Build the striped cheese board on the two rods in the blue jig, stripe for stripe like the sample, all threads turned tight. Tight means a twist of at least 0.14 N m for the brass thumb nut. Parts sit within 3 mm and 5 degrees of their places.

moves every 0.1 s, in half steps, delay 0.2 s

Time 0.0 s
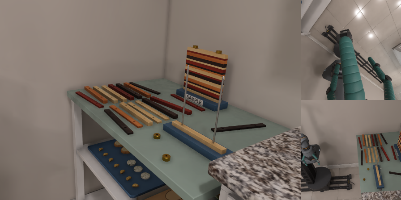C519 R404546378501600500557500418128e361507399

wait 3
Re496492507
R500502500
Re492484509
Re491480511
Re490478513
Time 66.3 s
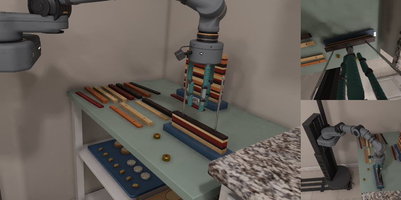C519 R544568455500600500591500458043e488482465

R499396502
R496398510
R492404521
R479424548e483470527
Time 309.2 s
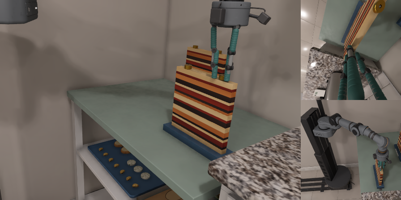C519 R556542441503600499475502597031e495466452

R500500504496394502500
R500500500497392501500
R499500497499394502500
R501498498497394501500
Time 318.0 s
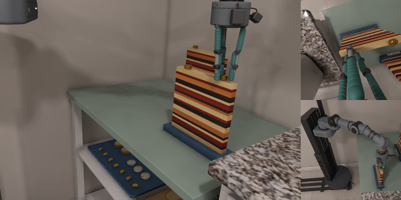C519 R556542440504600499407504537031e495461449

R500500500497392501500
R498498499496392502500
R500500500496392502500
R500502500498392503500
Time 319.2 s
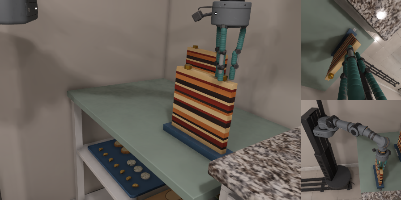C519 R556542441503600499552497415031e495463447

R499500502497392501500
R500498500496392502500
R500500500496390502500
R500502500496390502500
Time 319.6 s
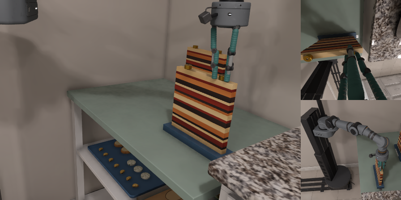C519 R556542440504600499598496481031e495461446

R500500500496392502500
R501498498497410501500
R500500500498452499500
R500500500500486500500
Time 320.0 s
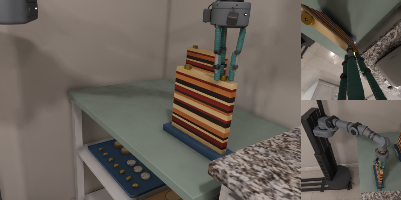C519 R556542440503600499580498560031e495463447

hold
R499502502500500500491
R500500500
hold
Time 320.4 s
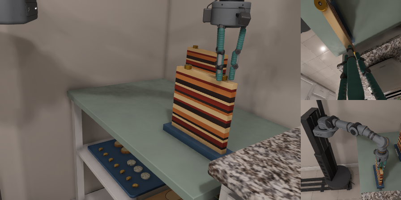C519 R556542440504600499565498576031e495462446

hold
R499500502500518500497
R499500502503560499500
R499500502503592499500e500508500
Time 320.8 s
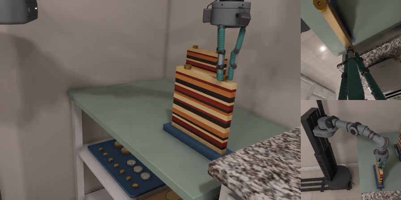C519 R556542440504600499565498576023e495462446

R499500502503604499500
R499500502504608498500
R501500503504608498500
R501500503504596498500
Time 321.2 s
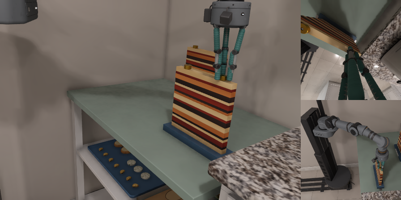C519 R556542440503600498597497526023e495462446

R501500503503568499500
R499500502503544499500
R499500502503536499500
R499500502503536499500
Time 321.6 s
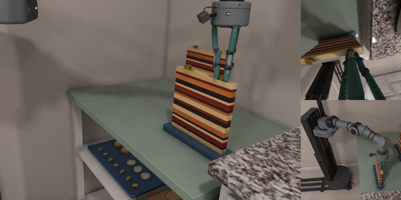C519 R556542440503600498591496458023e495462447

R499500502503534499500e500504496
R501500503503546499500
R499500502503574499500
R499500502503598499500
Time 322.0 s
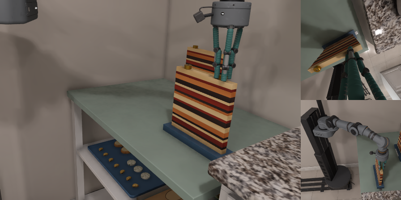C519 R556542440503600498576496435023e495463447

R501500503504606498500e499500497
R501500503504606498500
R499500502504606498500
R499500502504608498500
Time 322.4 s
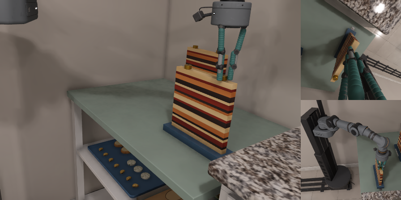C519 R556542440503600498519498402023e495463447

R501500503504608498500
R502500501504596498500
R500500500503568499500
R500500500503544499500e499502494
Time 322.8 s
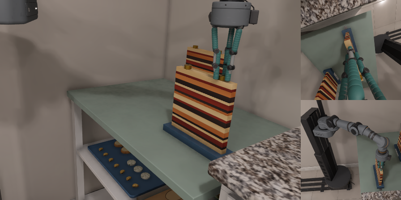C519 R556542440503600499441501419023e495462448

R500500500501536498500
R500500500501534498500
R500500500501534498500
R502500501503546499500
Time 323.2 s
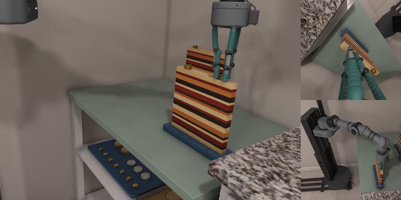C519 R556542440503600499413502450023e495462448

R502500501503574499500
R500500500503598499500
R500500500504606498500
R500500500504596498500e501494503
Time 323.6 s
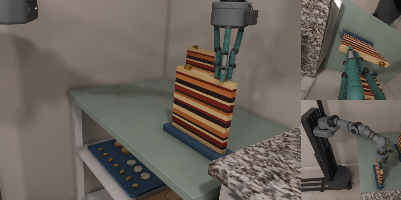C519 R556542440503600499401503488023e495462448

R500500500503568499500
R500502500500546500500
R500500500500492500500
hold
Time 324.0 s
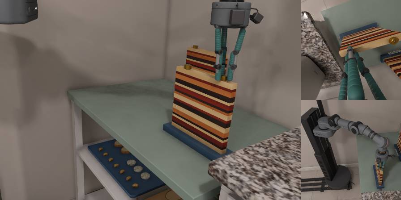C519 R556542440504600499415503553023e495462449

hold
hold
hold
R502500501500500500492
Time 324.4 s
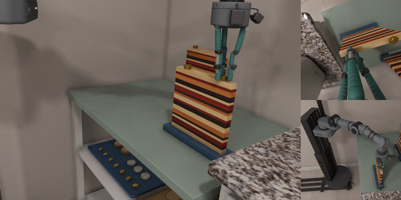C519 R556542440503600499414503551023e495462449

hold
hold
hold
hold
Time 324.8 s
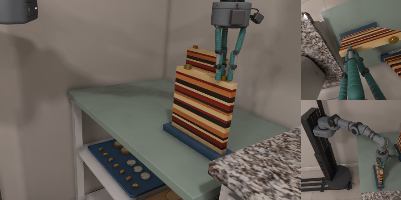C519 R556542440503600499414503551023e495463449

R500500500500512500500
R500500500501524498500
R500500500501518498500
hold
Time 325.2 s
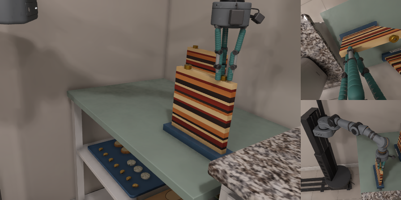C519 R556542440503600499417503556022e495463449

R502500501500502500500
hold
hold
R500500500500514500500
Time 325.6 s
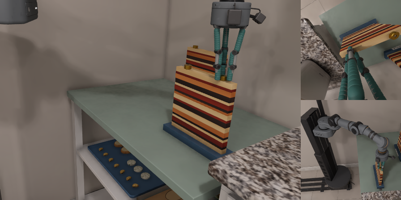C519 R556542440504600499420503560022e495462450

R500500500501524498500
R500500500501518498500
hold
hold
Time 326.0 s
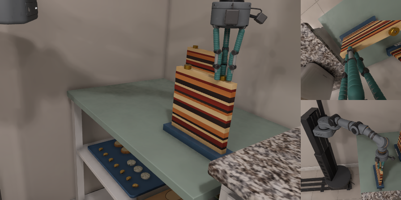C519 R556542440504600499426503568022e495462450

R502500501500516500500
R502500501502528501500
R502500501503520499500
R501500503501508498500
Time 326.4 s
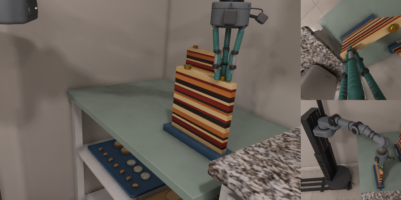C519 R556542440503600499433503574022e495462450

hold
R501500503
R501500503500500500540
R499500502500500500540
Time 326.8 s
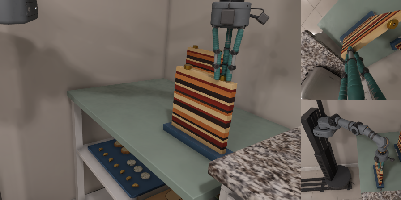C519 R556542440504600499437503578022e495463450

R499500502500500500540
R500500500500500500540
R501500498500500500540
R502500497500500500540
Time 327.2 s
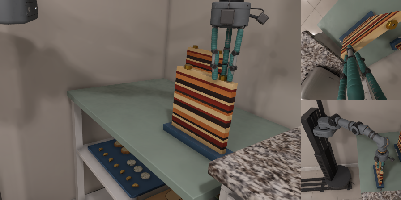C519 R556542441503600499437503578037e495463450

R501500498500500500540
R500500500501500498540
hold
hold
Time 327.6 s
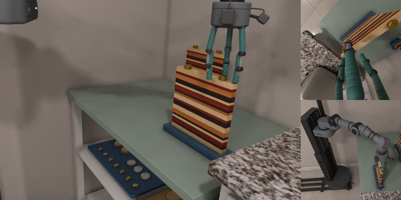C519 R556542440503600499438503578073e495464450

hold
hold
hold
hold
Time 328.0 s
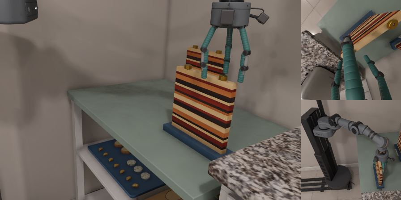C519 R556542440504600500438503578099e495462450

hold
R498482499
R496460500
R480446502
R457444504499500502500
R438448509
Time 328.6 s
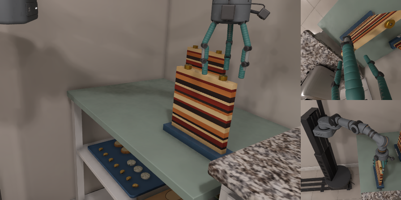C519 R556538440504600500438503578099e495459451

R425458510
R418464508
R418466508
R428470507
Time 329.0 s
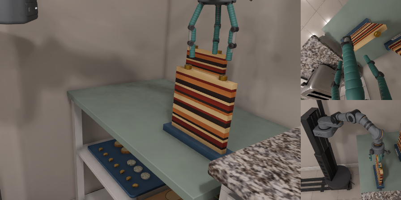C519 R544527442505600499438503578099e485438456

R442476506
R465486504
R487496502
hold
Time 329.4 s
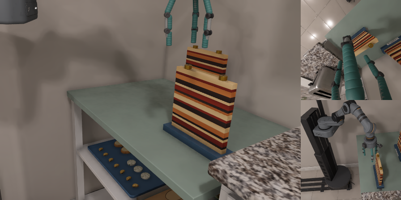C519 R528520443505600499438504578099e473424461

hold
R500500500
hold
hold
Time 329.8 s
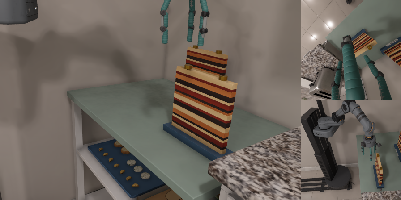C519 R526520443504600499437503578099e472423462

hold
hold
hold
hold
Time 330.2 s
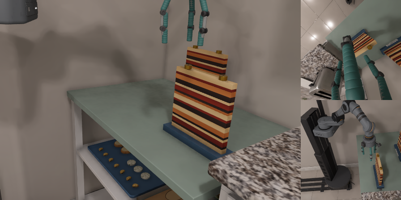C519 R526520443504600499438503578099e472423462

hold
hold
hold
hold
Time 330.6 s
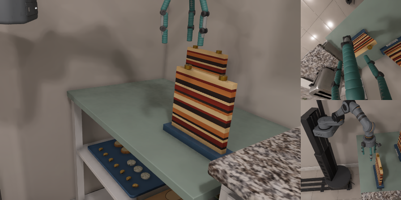C519 R526520443504600499438503578099e472423462

hold
hold
hold
hold
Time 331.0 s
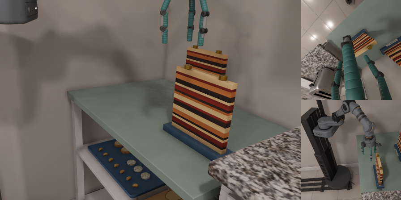C519 R526520443504600499438503578099e472423462

done
